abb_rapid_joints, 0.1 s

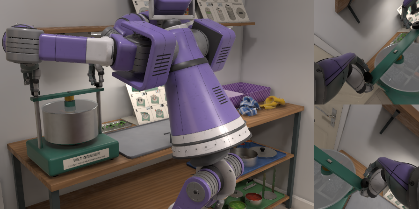R joints 131 23 -109 117 67 -82 107, 469 -20 316, 0 -1 -100, 98 -19 0, 38, tips 15 20 125, 24 73 126, 6 73 125, -10 41 62. L joints 126 65 -107 105 88 -50 15, 526 242 316, 0 0 -100, -88 47 0, 39, tips 15 -21 124, 23 -74 126, 6 -74 125, -10 -40 62. Torso joints 480. Base. Camera -652 978 610, 60 -76 -26, -78 -62 0
T_ROB_R: MoveAbsJ [131.3,23.2,-108.9,116.7,67.0,-81.7,107.4], vmax, fine, tool0;
T_ROB_R: g_MoveTo 37.7;
T_ROB_R: Set_thumb [14.8,20.4,124.6];
T_ROB_R: Set_index [23.7,73.1,125.8];
T_ROB_R: Set_middle [6.1,73.0,125.4];
T_ROB_R: Set_ring [-9.8,40.6,62.5];
T_ROB_L: MoveAbsJ [126.0,64.8,-106.9,105.2,87.6,-50.4,14.6], vmax, fine, tool0;
T_ROB_L: g_MoveTo 38.8;
T_ROB_L: Set_thumb [14.7,-20.6,124.4];
T_ROB_L: Set_index [23.5,-74.3,125.5];
T_ROB_L: Set_middle [6.1,-74.4,125.0];
T_ROB_L: Set_ring [-9.8,-40.3,61.8];
Set_torso [480.3];
Set_base [0.0,0.0,0.0];

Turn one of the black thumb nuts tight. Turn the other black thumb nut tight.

T_ROB_R: MoveAbsJ [130.0,31.9,-108.6,119.6,63.8,-66.5,83.4], vmax, fine, tool0;
T_ROB_R: Set_thumb [14.2,20.0,124.7];
T_ROB_R: Set_index [23.7,73.3,125.7];
T_ROB_R: Set_middle [6.1,73.4,125.3];
T_ROB_R: Set_ring [-9.9,40.1,65.2];
T_ROB_L: MoveAbsJ [126.9,62.4,-107.4,111.5,68.5,-60.2,52.1], vmax, fine, tool0;
T_ROB_L: g_MoveTo 37.4;
T_ROB_L: Set_thumb [15.0,-20.8,124.4];
T_ROB_L: Set_index [23.8,-73.2,125.9];
T_ROB_L: Set_middle [6.4,-73.0,125.6];
T_ROB_L: Set_ring [-9.8,-39.8,65.0];
Set_base [0.0,-0.2,0.0];
